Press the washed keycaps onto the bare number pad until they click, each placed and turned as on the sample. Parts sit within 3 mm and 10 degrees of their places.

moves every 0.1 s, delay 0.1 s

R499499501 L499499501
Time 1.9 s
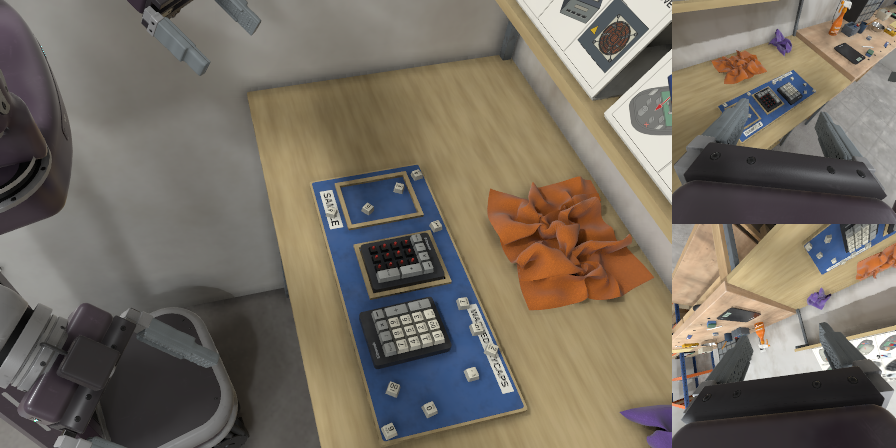C552 R468630298579559484526492596094e418528317 L466614411571554454446500416094e393521440

B505499500
B518495500
B531492500
B537490500
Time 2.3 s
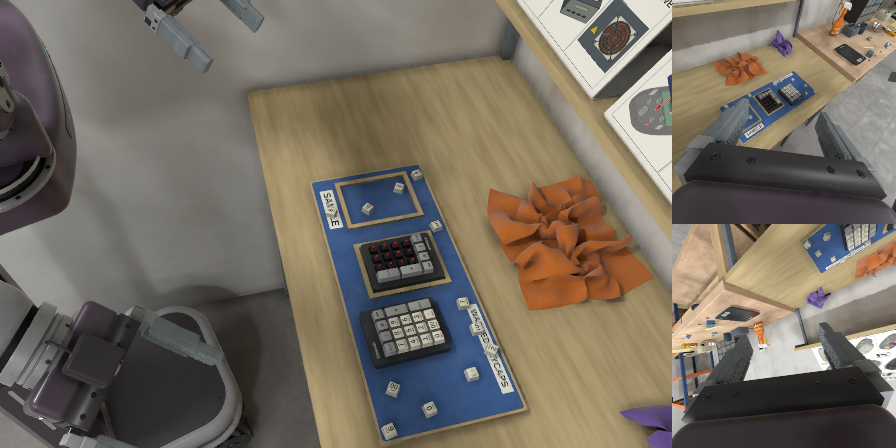C552 R475630300579559484526492596094e425528319 L473613413571554454446500416094e400521442

B533491500
L501500501 B521495500
hold
hold
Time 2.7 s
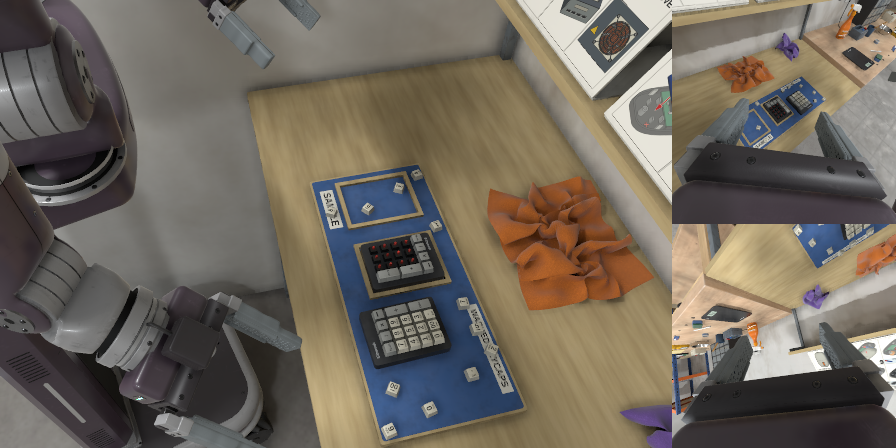C552 R486630302579559483526493596094e434528322 L484614415570554454446499416094e409521444

hold
hold
hold
hold
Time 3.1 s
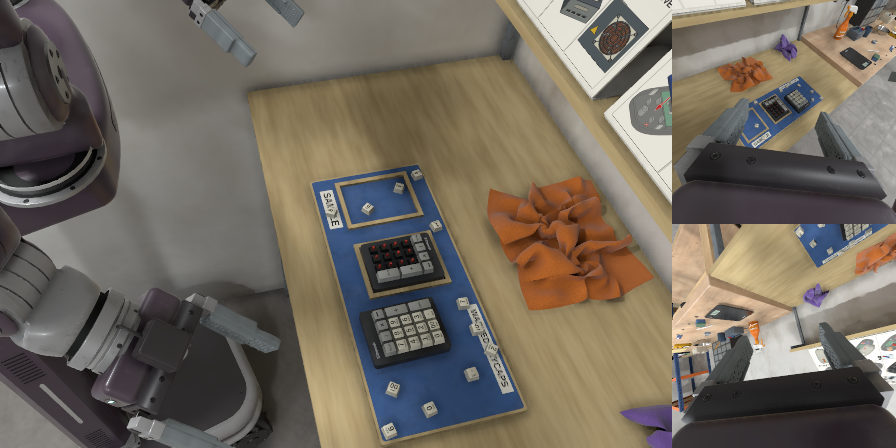C552 R483630301579559484526492596094e434528321 L481613414571554454446500416094e409521444

hold
hold
hold
hold
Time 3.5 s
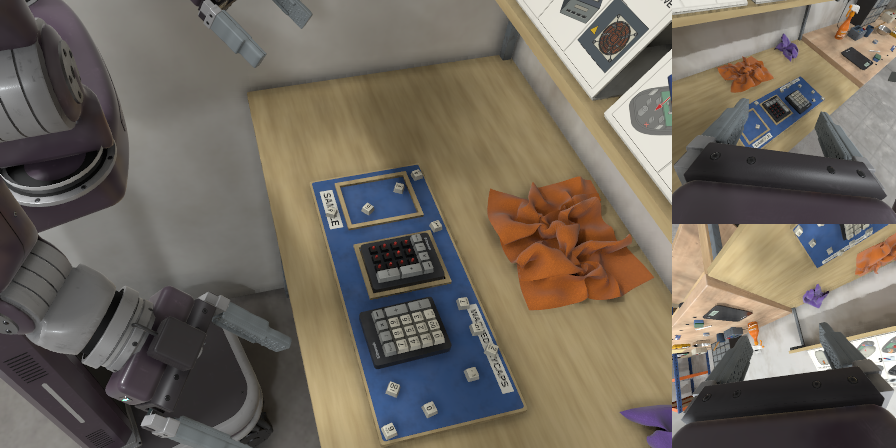C552 R484630302579559484526492596094e434528322 L482614415571554454446500416094e409521444

R500502501 L500502501
R501509501e500510499 L501509501e501509500
R501517501e500518500 L501518501e501518500
R500523501e500524498 L499524501e502523500
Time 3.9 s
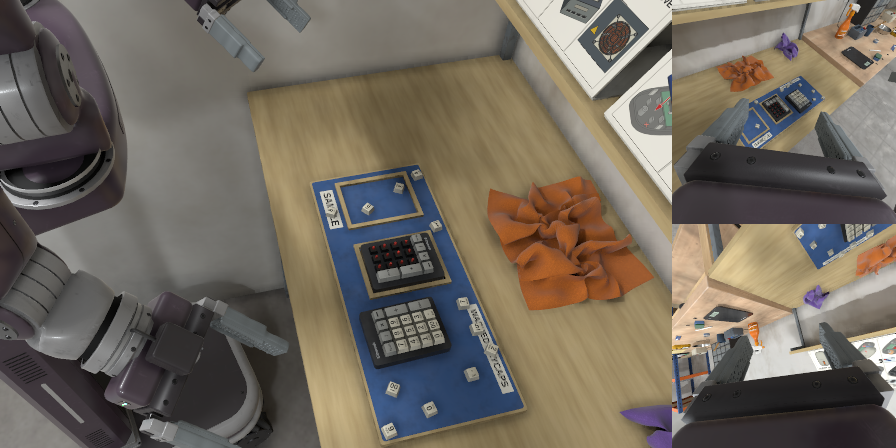C552 R484636302579559484526492596094e434533321 L482619415571554454446500416094e410525444

R499523501e501524497 L499523501e502523500
R498521502e500522499 L499522501e501522500
R499521502e500522500 L499522501e500522500
R499518501e500520502 L499518501e497520500
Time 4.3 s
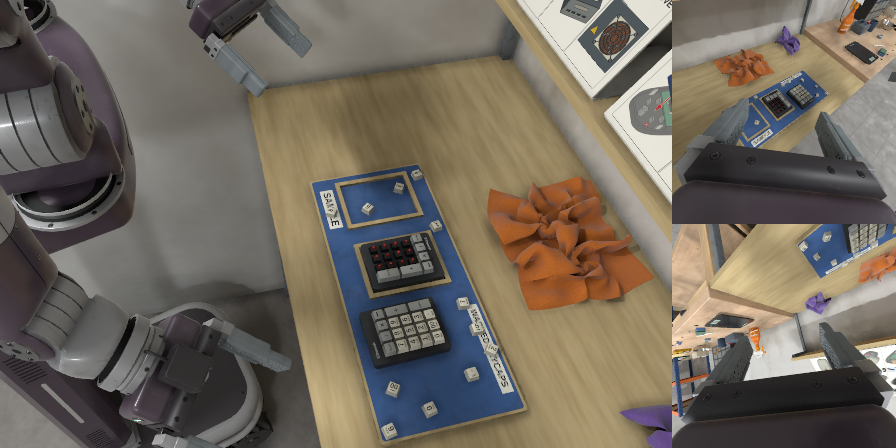C552 R484645302579559484526492596094e434543320 L482628415571554454446500416094e410535444

R500511501e498513505 L499511501e494514500
hold
hold
hold
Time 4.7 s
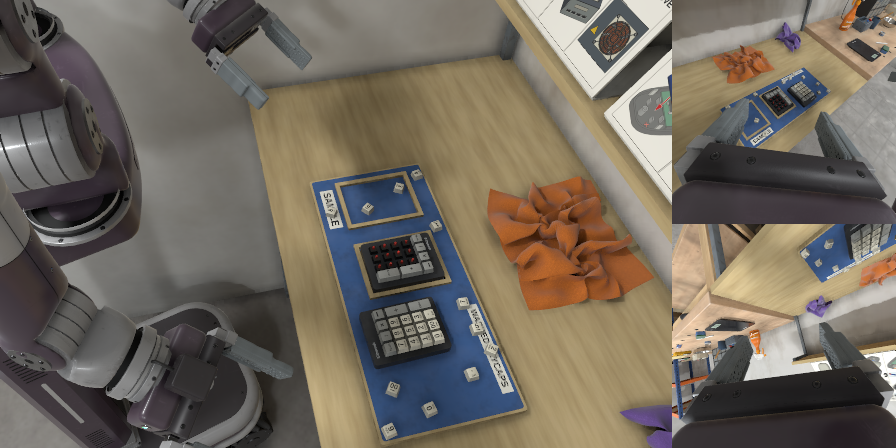C552 R484647302579559484526492596094e434546322 L482631415571554454446500416094e409538444

hold
hold
R500500501500499500500
R506504504501496501500
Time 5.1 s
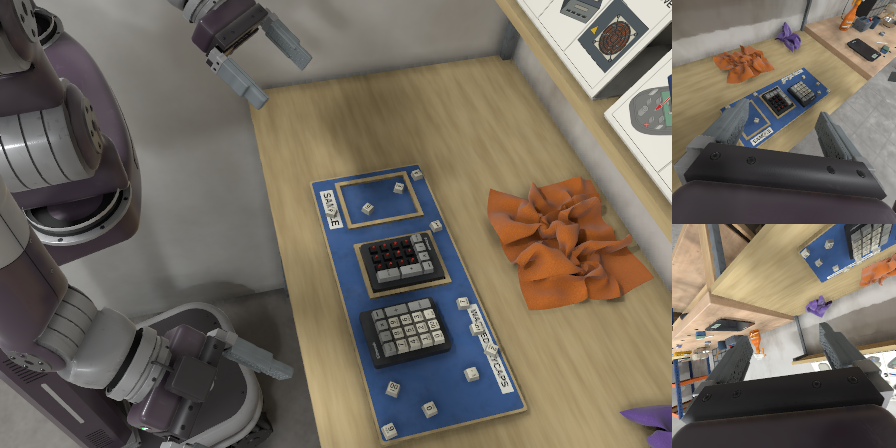C552 R485648302579559485524492597094e434546321 L482631415571554454446500416094e409538444

R517512509503489504500e515508494
R528522514505481507500e524514493 Le500501500
R535530518505476511500e532519494 Le501500500
R539536519502474515500
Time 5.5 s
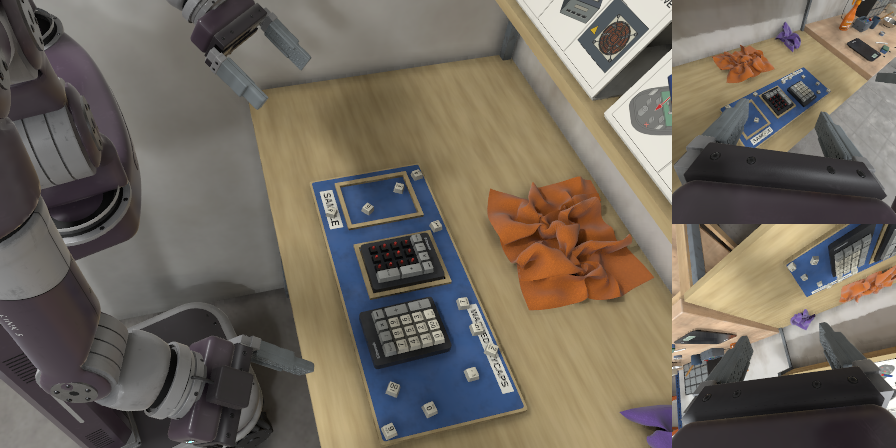C552 R498659308571569511497487599094e444552318 L482631415571554454446500416094e409538444

R541539517497474517500
R542538513492476517500
R540533509489480514500
R536524507489485509500
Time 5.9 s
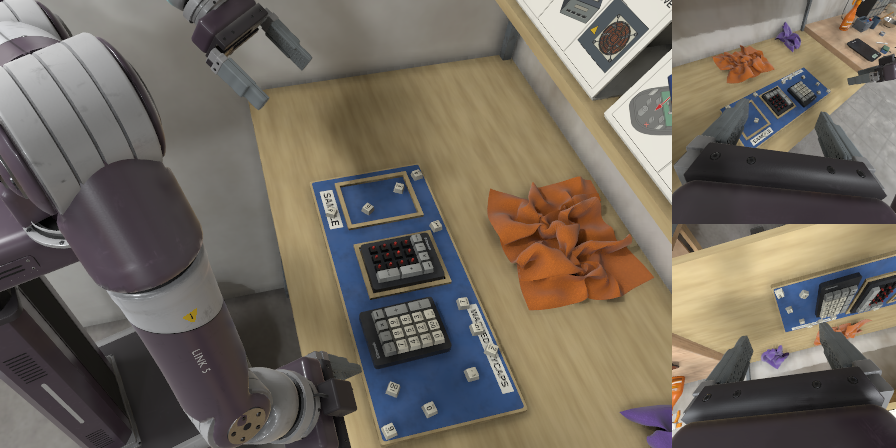C552 R516674313548585522467494594094e465561318 L482631415571554454446500416094e409538444

R527515505491490505500
R514507502494495502500
hold
R499499500499500500500
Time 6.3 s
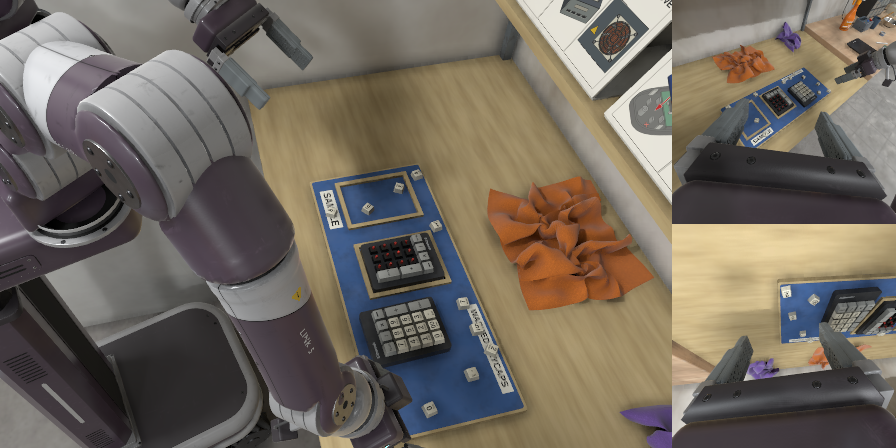C552 R522678314544588520460499592094e472565321 L482631415571554454446499416094e409538444

hold
hold
hold
hold
R499498501
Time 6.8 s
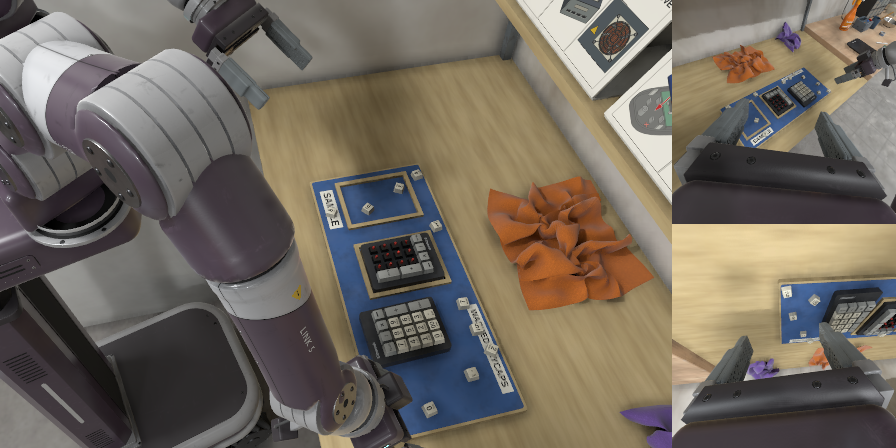C552 R521678314544588519460500592094e472565321 L482631415571554454446500416094e409538444

R499497501
hold
hold
hold
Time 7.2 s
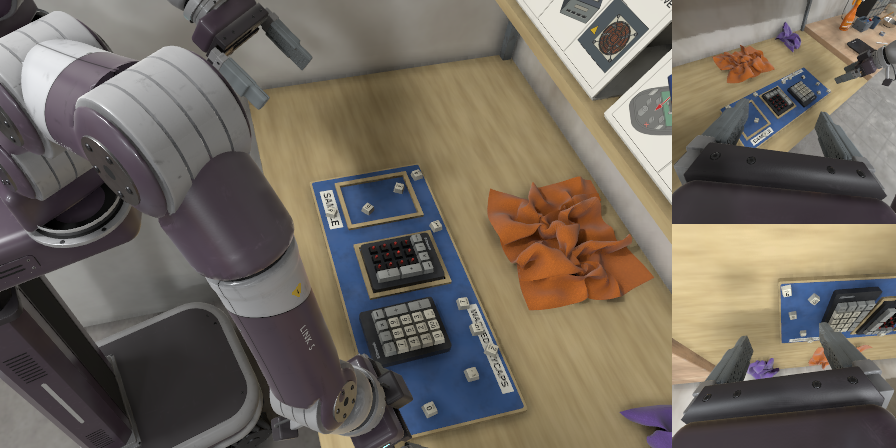C552 R521677314544588519460500592094e472565321 L482631415571554454446500416094e409538444

R500512505500500500460
R501526509499500499460
R501534511499501499460
R501532511499501500470
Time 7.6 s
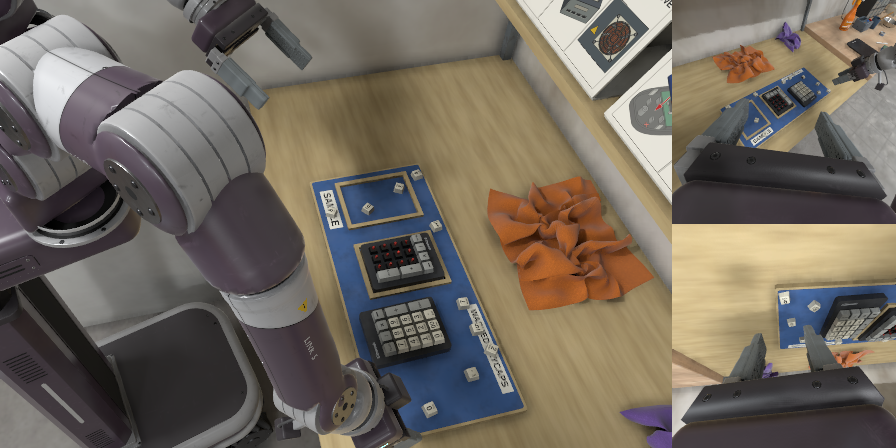C552 R522687317544588518461500592054e475572321 L482631415571554454446500416094e409538444

R500520507
R499506503
R498500501500500499500
hold
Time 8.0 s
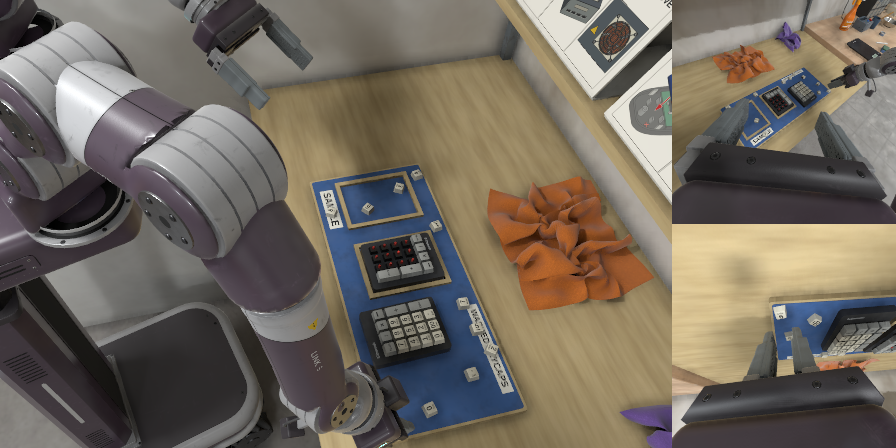C552 R522692318544588518461501592024e477577321 L482631415571554454446500416094e409538444

hold
hold
R499508501
R499515501500499500500
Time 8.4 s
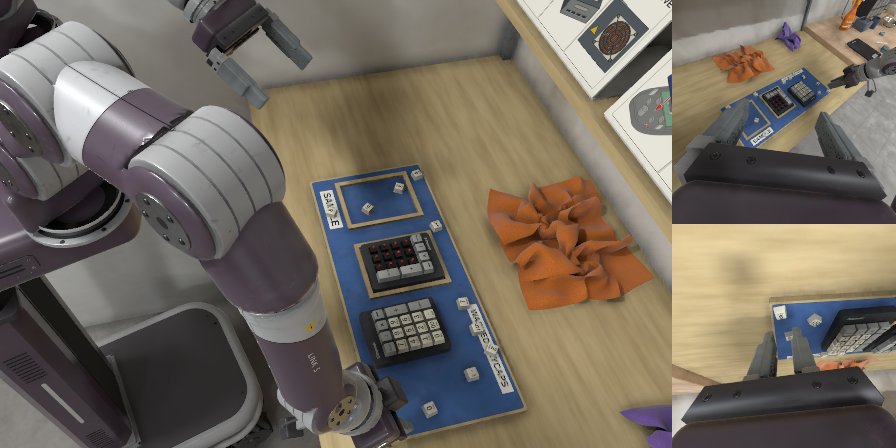C552 R522694319544588518461501592024e477578321 L482631415571554454446500416094e409538444

R500515501
R499510500
R499505500
hold
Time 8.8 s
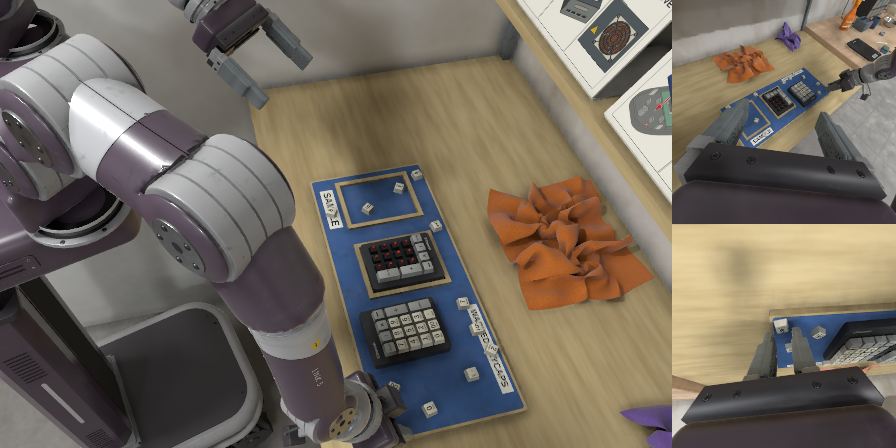C552 R522699318544588519460500592024e478583320 L482631415571554454446500416094e409538444

R499500501
hold
hold
R499498500500500499488
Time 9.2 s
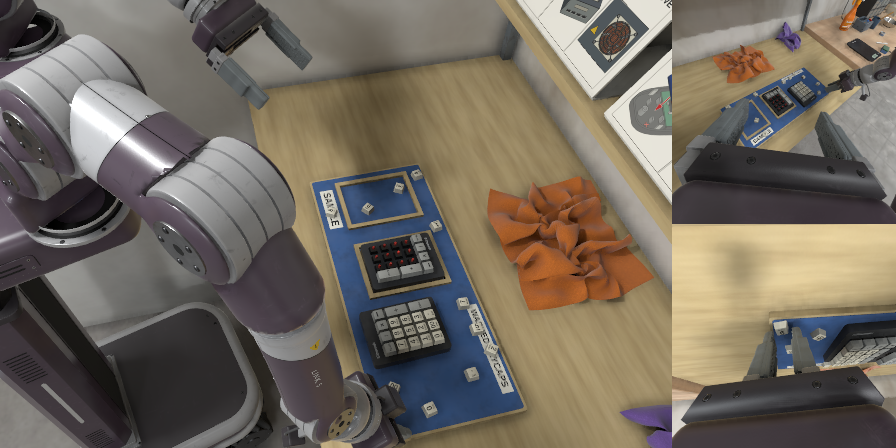C552 R522699319544588519460501592024e478583320 L482631415571554454446500416094e409538444

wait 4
R499499501500500500496
hold
hold
R501489509500501500500
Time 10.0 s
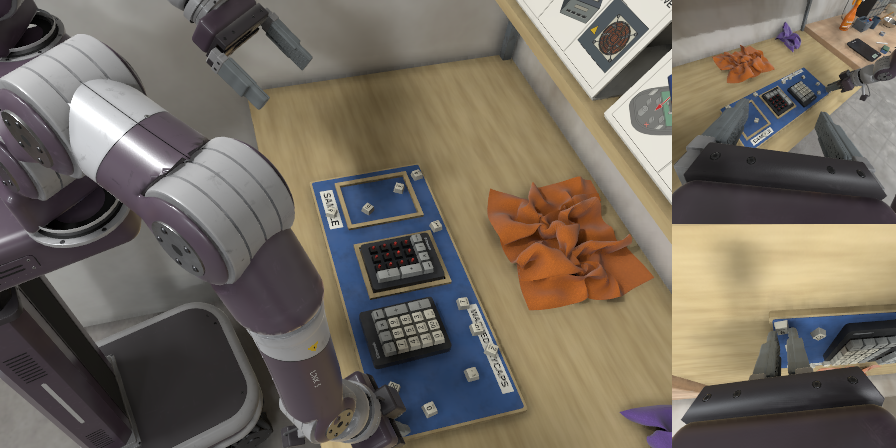C552 R522699319545588519460501592015e478583320 L482631415571554454446500416094e409538444

R503478520500502500500
R506471536500503500500
R509471548500504500500
R510480554500504501500
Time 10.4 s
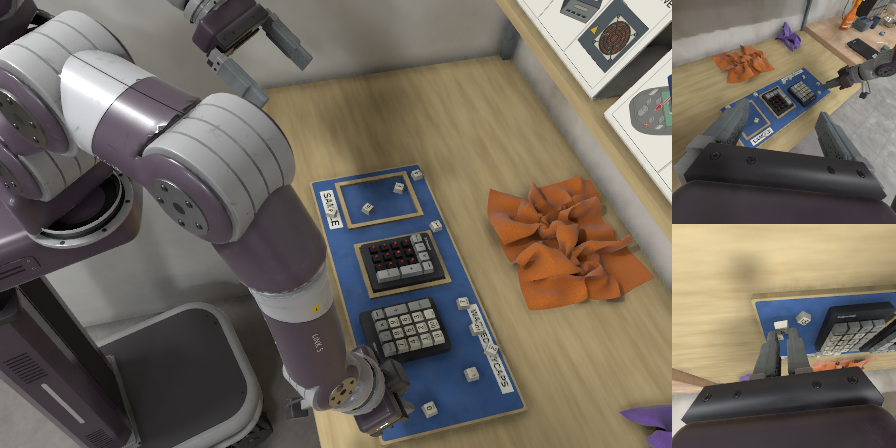C552 R525690330545588516464501593015e478573333 L482631415571554454446500416094e409538444

R510490555501503500500
R510496554501503500500
R510499553501504500500
R510502554500504500500
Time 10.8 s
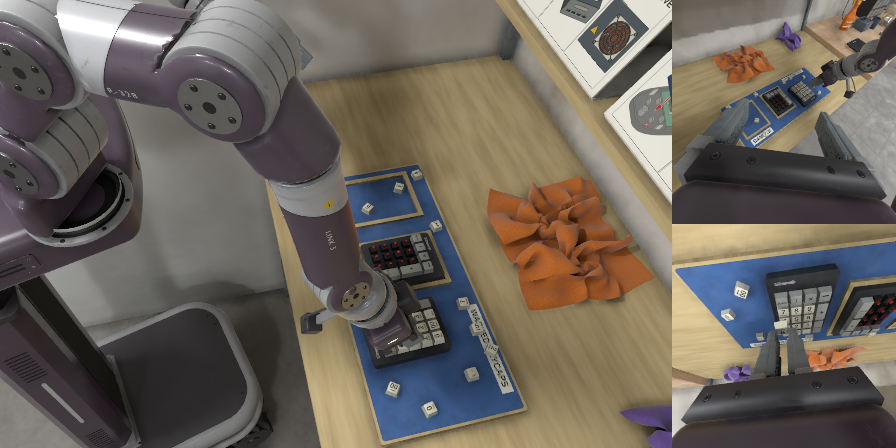C552 R529686353545588514470501595015e480571351 L482631415571554454446500416094e409538444

R510503555500504499500
R510505554500504499500
R509507551500504499500e494516536 Le501500500
R507508541501503500500e494516527 Le502500500
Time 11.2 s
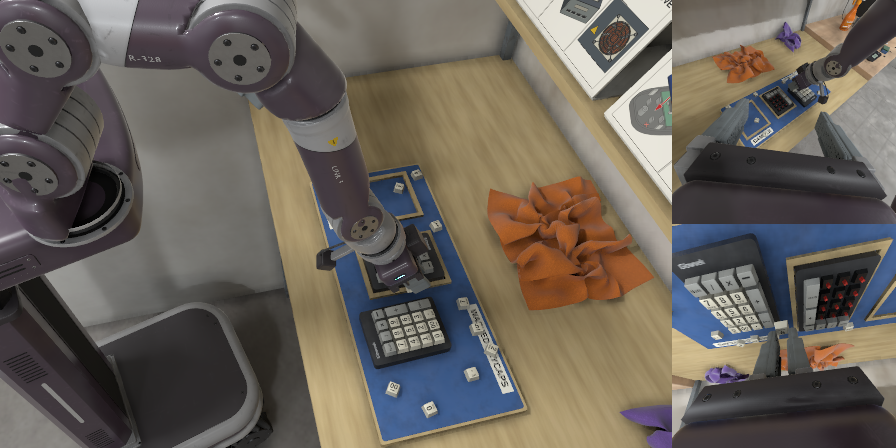C552 R534689379547588510477501597015e478576369 L482631415571554454446499416094e409538444

R504507528501502500500e498513518 Le502500500
R501504515
R500501505
hold
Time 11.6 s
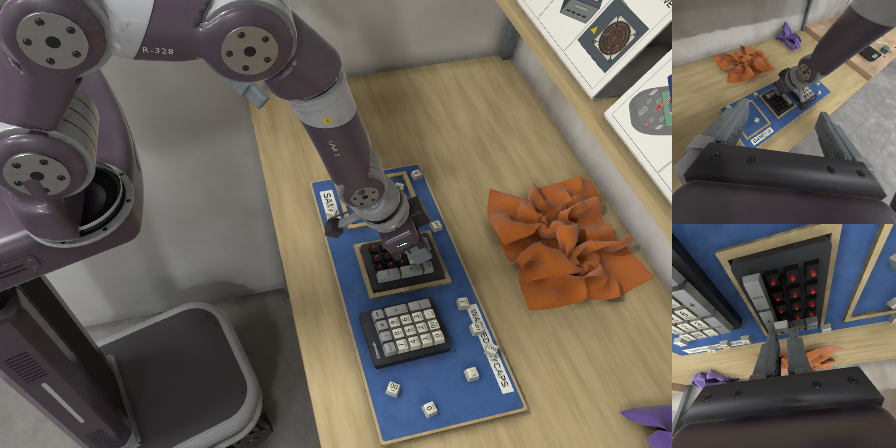C552 R535691387547588510479500598015e478579374 L482631415571554454446499416094e409538444

hold
R498499501
R497500502
R498502502501499499500
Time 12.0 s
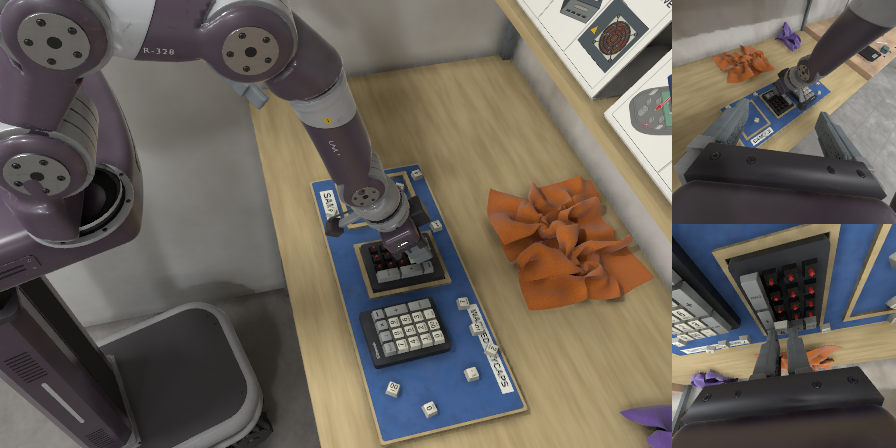C552 R535692387547588510479500598015e478579374 L482631415571554454446499416094e409538444

R499504501
R499504500500500500500
R498503500
hold
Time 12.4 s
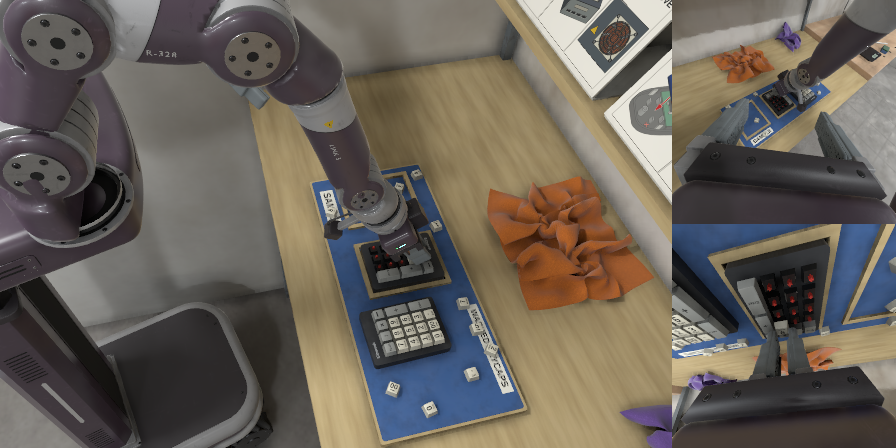C552 R535694387547588511478500598015e478581374 L482631415571554454446499416094e409538444

hold
R499499500
hold
R499499500500500500514
R499499500500500500506
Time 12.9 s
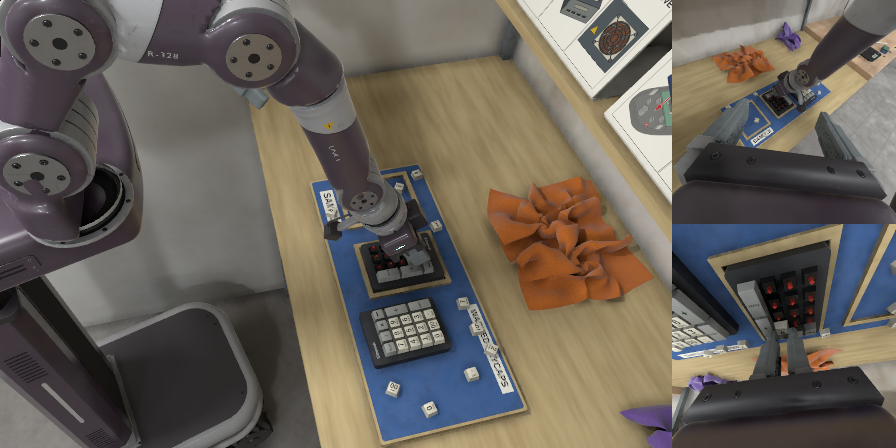C552 R535694387547588511478500598017e478581374 L482631415571554454446499416094e409538444

R499499500
R500496501
R500494501500500500479
R499495500
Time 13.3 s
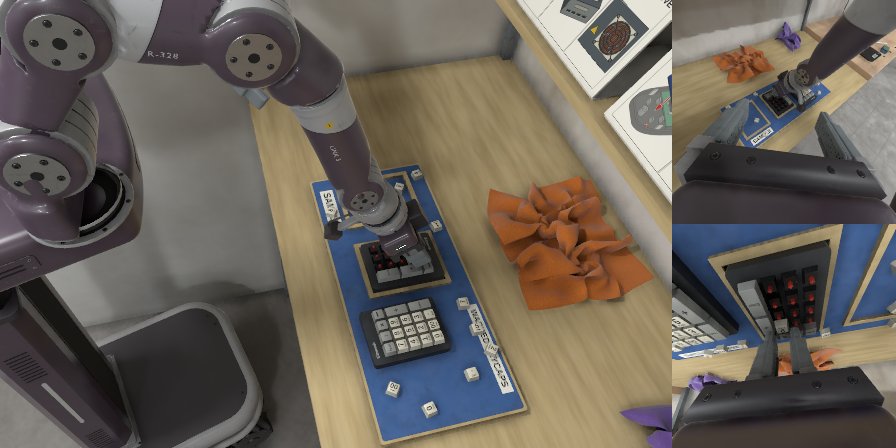C552 R535693387547588511478500598000e478580374 L482631415571554454446499416094e409538444

R499498500
R499504500
R499509500
R499507500
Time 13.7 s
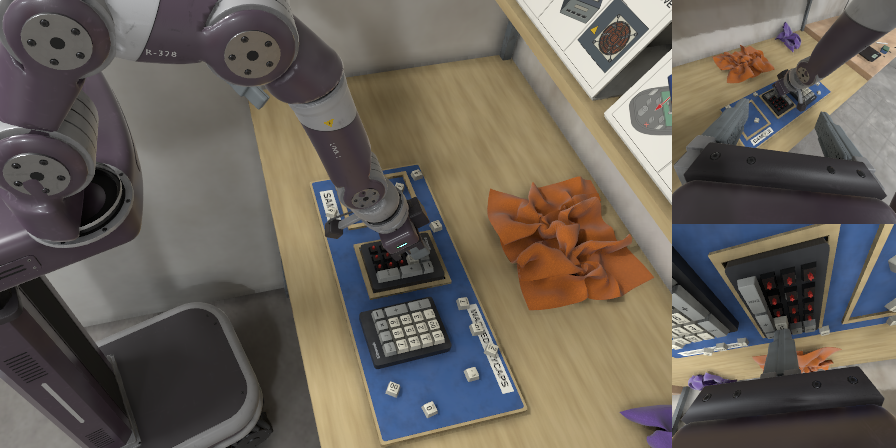C552 R535694387547588511478500598000e479582374 L482631415571554454446500416094e409538444

hold
hold
hold
hold
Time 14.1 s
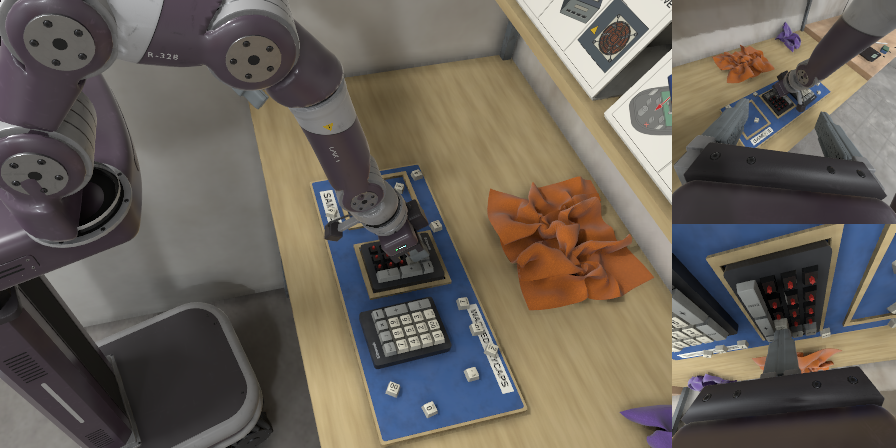C552 R535694387547588511478500598000e479582374 L482631415571554454446500416094e409538444

R500493499500502500500
R503484495500505500524
R511482484500512499500
R517488471500518499500
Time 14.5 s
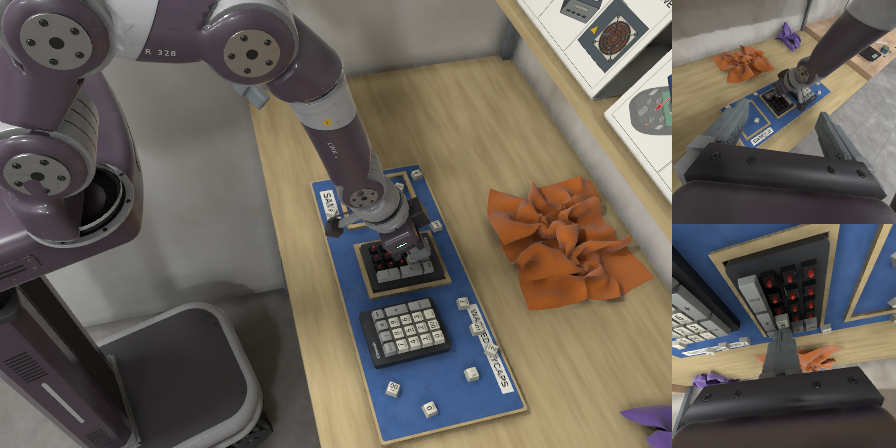C552 R538690384548587507487500599024e478578373 L482631415571554454446499416094e409538444

R523493462499520500500
R527495457499520500500
R527497456499520499500
R527499456499521499500
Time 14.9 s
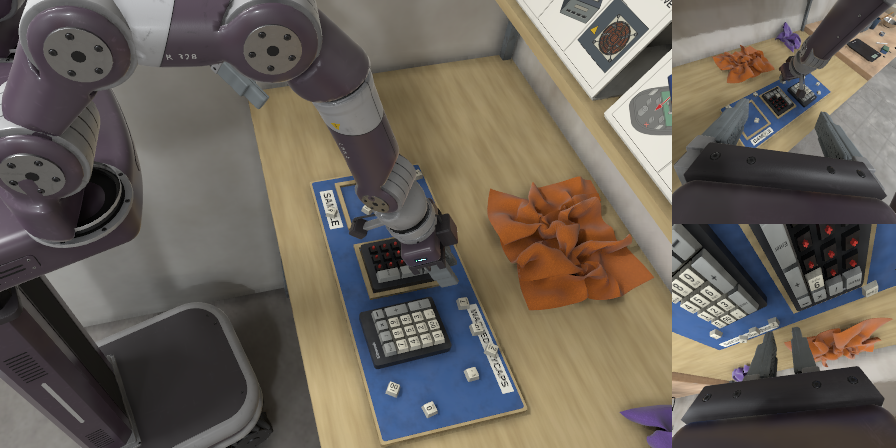C552 R549688367548587492516500599024e488576368 L482631415571554454446499416094e409538444

R527502456499521499500
R525505457499520499500
R520508465499516499500
R513510477499511499500
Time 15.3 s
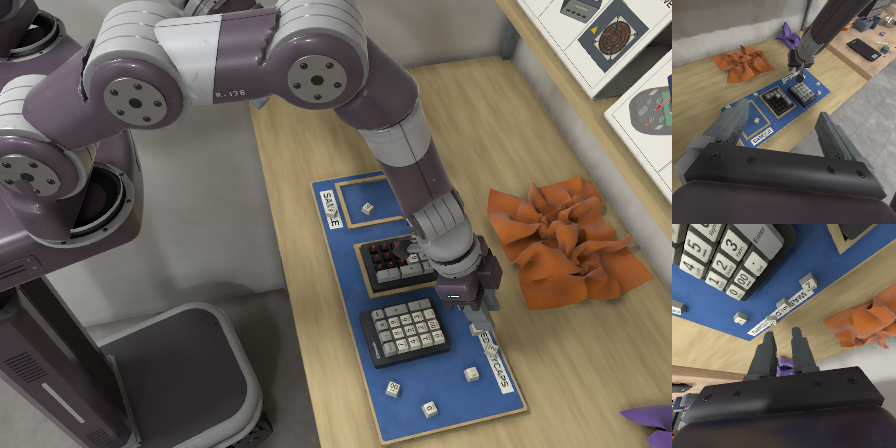C552 R561690350544587479543500590024e497582362 L482631415571554454446500416094e409538444

R507506488499506499500
hold
R499498500
hold
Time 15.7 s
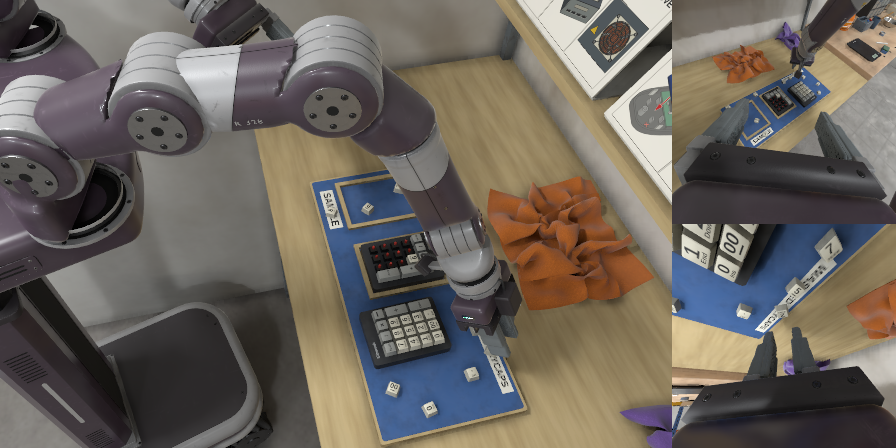C552 R563692347544587476548500588024e499585361 L482631415571554454446499416094e409538444

R499500500
R499508501
R499515503501499499500
R499514503
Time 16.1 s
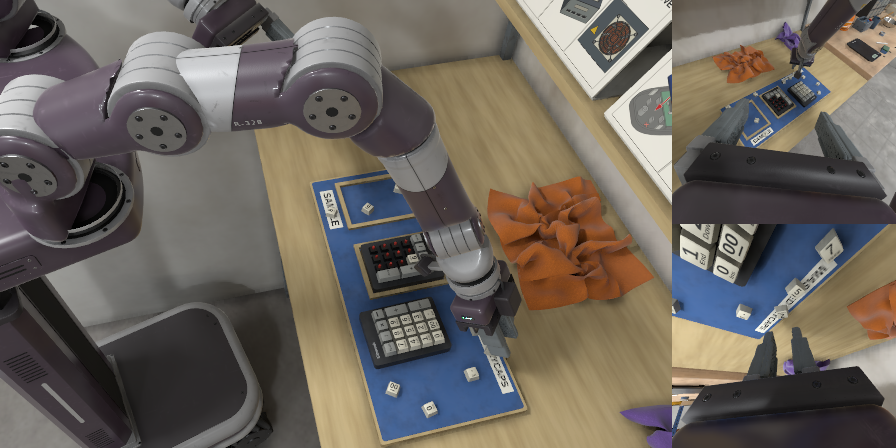C552 R563696348544587477547500588024e499588361 L482631415571554454446499416094e409538444

R499509501
R499504500
R498502500
hold
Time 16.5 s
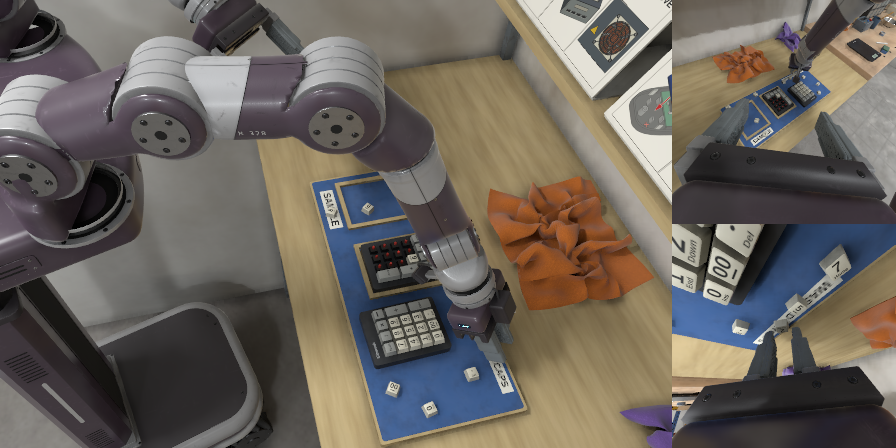C552 R563699348545587477547499588024e500591361 L482631415571554454446499416094e409538444

hold
hold
R499498501500500500488
hold
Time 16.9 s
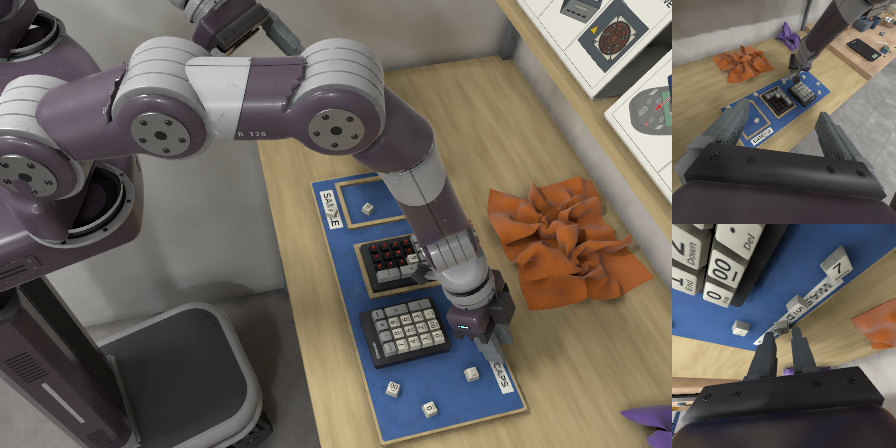C552 R563699348545587477547499588024e500591361 L482631415571554454446499416094e409538444

hold
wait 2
R498500500500500500497
hold
hold
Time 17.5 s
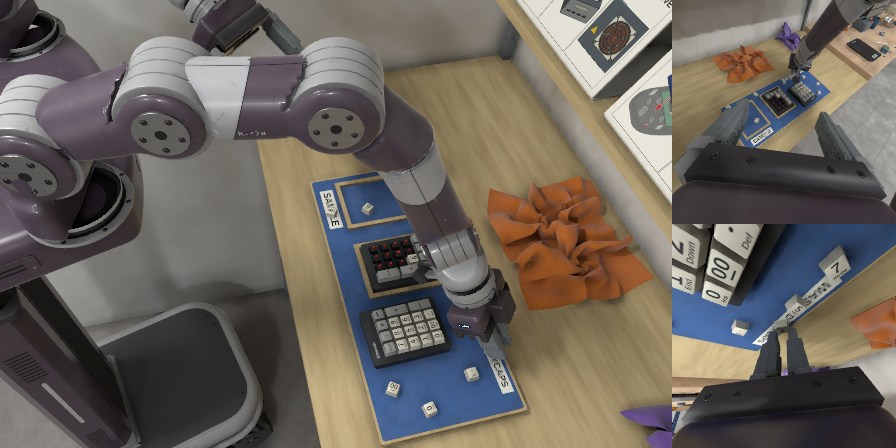C552 R563699348545587477547499588014e500590361 L482631415571554454446499416094e409538444

R493489506500496500500
R486478515499491500500
R477471527499486500500
R475477527500487500500
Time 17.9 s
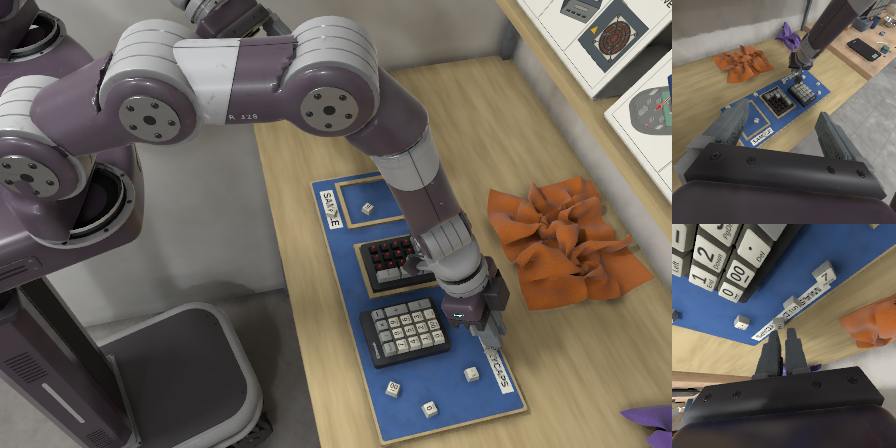C552 R558692354547586482536500593011e496582363 L482631415571554454446499416094e409538444

R485488515
hold
hold
hold
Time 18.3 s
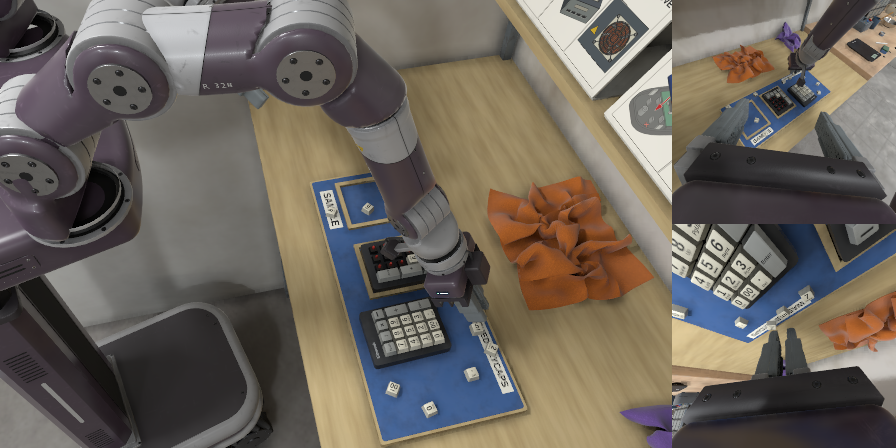C552 R554689358548587485531500595011e493579365 L483631415571554454446499416094e409538444

hold
hold
R506499492500505500513
R514502482500511500500
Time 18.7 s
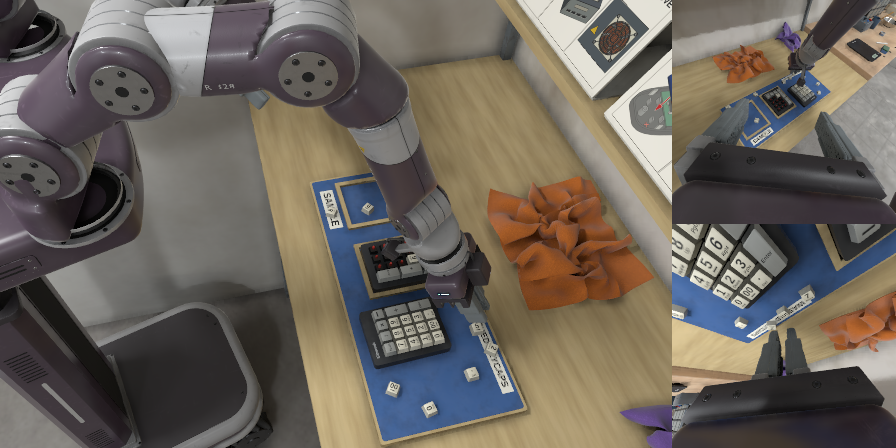C552 R555689356547587484533500594019e494579364 L482631415571554454446500416094e409538444

R517506478500513500500
R517507479500511500500
R510504487500507500500
R502499496
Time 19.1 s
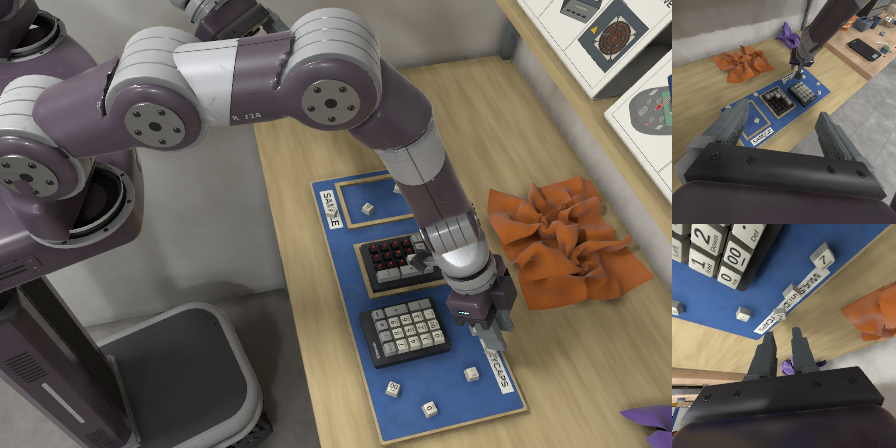C552 R562692348543587477548499588024e499584361 L483631415571554454446499416094e409538444

hold
L498499501
hold
hold
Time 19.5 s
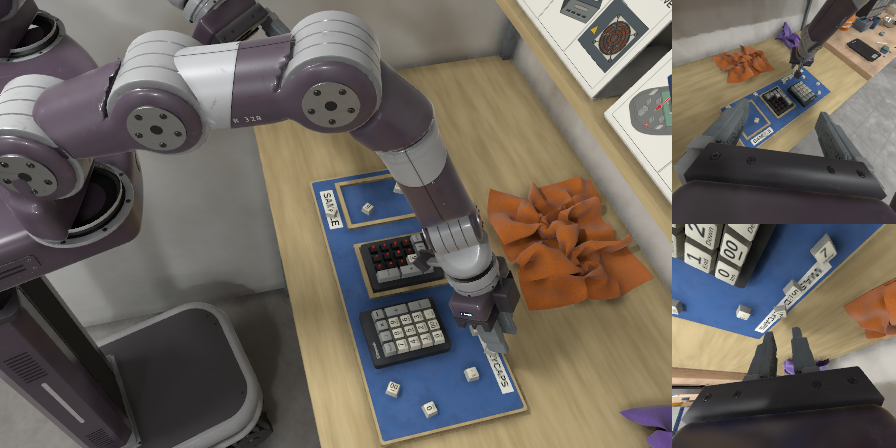C552 R562692348544587477548499588024e499584361 L482631415571554454446499416094e409538444

R500509500500499500500
R500517501500497499500
R499516501
R499510500
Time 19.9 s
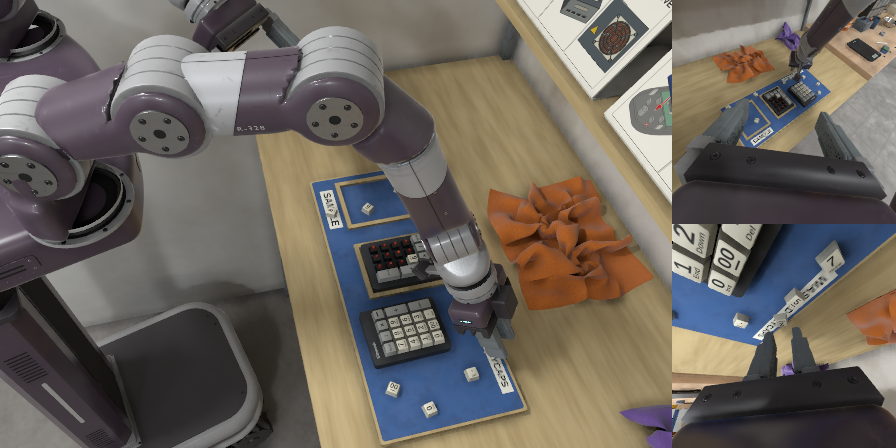C552 R563697348545587478546499589024e500589361 L482631415571554454446499416094e409538444

R499505500
R499502500
hold
hold
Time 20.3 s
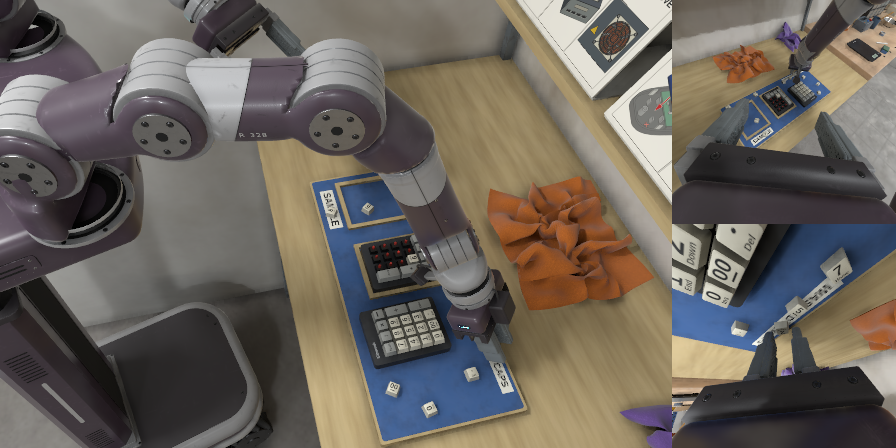C552 R563699348545587478546499589024e500591361 L482631415571554454446499416094e409538444

R499498501500500500488
hold
hold
R498499500
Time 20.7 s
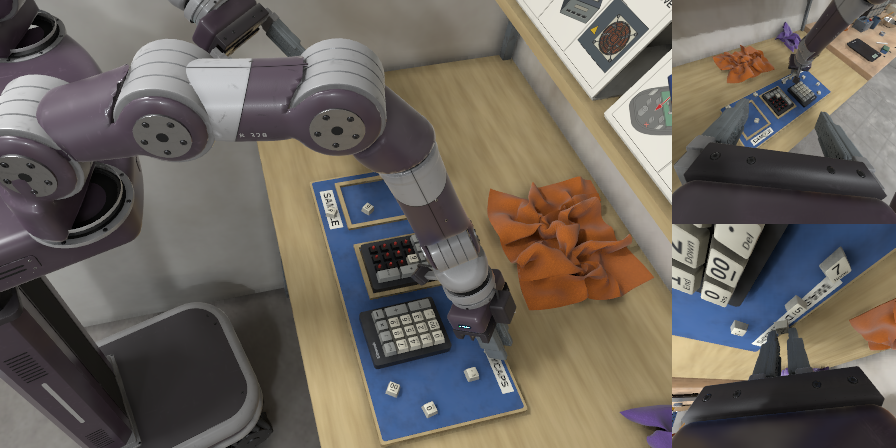C552 R563699348545587478546499589015e500591361 L482631415571554454446499416094e409538444

hold
R498499500500500500496
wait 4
R497499500
hold
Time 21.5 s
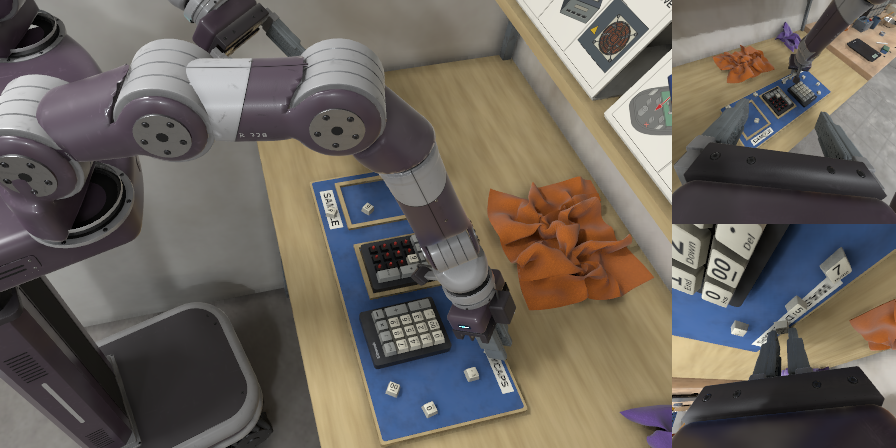C552 R563699348545587478546499589015e500591361 L482631415571554454446499416094e409538444

hold
hold
R492488507500496500500
R485477516500492500500
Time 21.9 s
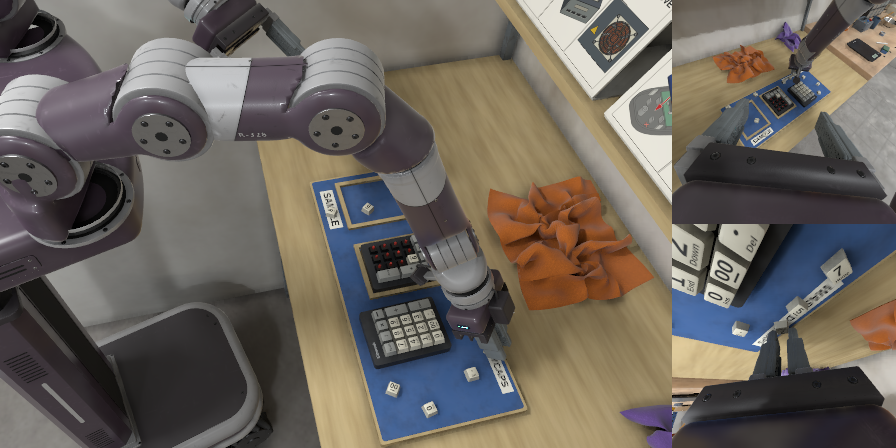C552 R562698349545587479544499590015e499589361 L483631415571554454446499416094e409538444

R475471527500487500500
R467473536500483500500
R463481541500481500500
R462492541500481501500
